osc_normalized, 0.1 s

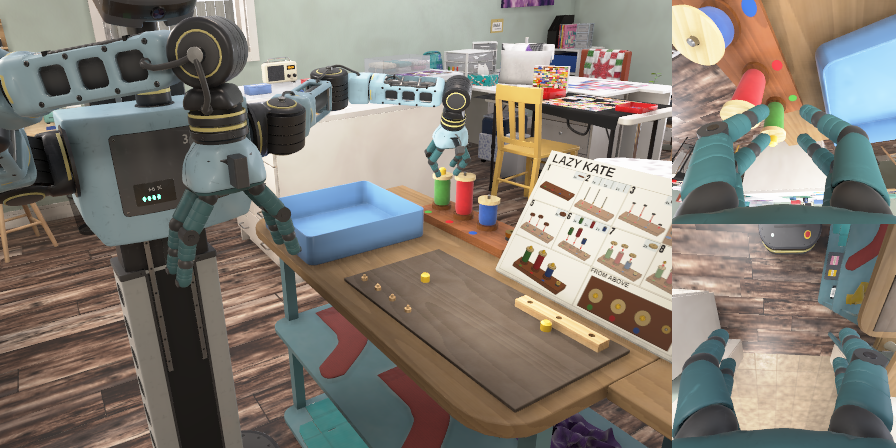R 508 -43 1154, 0 0 -100, 0 100 0, 112, tips 19 -66 131, 19 66 131, -19 66 131, -19 -66 131. L 30 724 1004, -34 18 -92, -45 -89 -1, 31, tips 19 24 131, 19 -23 131, -19 -23 131, -19 23 131. Base. Camera 1049 -229 1408, -80 48 -37, 53 85 -5

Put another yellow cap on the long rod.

[0.000, 0.000, 0.000, 0.000, 0.000, 0.000, -1.00, 0.000, 0.000, 0.000, 0.000, 0.000, 0.000, 0.000, 0.000, 0.000, 0.000, 0.000, 0.000, 0.083, -0.102, -0.053, -0.004, -0.003, 0.009, 0.45, 0.000, 0.000, 0.000, 0.000, 0.000, 0.000, 0.000, 0.000, 0.000, 0.000, 0.000, 0.000, 0.000, 0.000, 0.000]
